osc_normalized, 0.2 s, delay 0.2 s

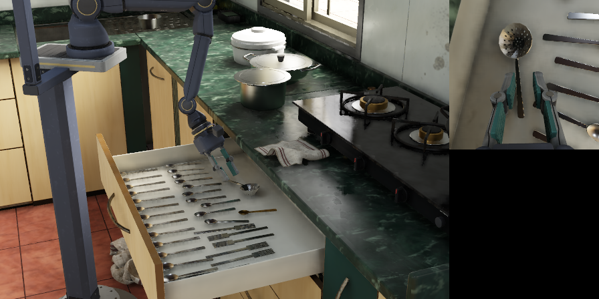R 502 6 46, 57 -18 -80, -58 -78 -24, 25. Camera 942 -1548 837, -25 88 -41, 96 27 -2

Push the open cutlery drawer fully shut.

[-0.183, -0.258, 0.139, 0.008, 0.028, -0.051, 0.48]
